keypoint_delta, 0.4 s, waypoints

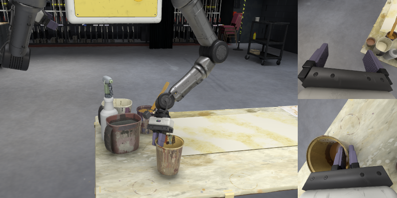R 46 534 908, -16 81 -57, -87 17 47, 12. L -501 100 1379, 59 50 63, 52 36 -77, 94. Base. Camera 665, 1 35 94, 100 -2 0

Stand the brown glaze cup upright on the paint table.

R500518499534496483469508519 L500500500 B500500500
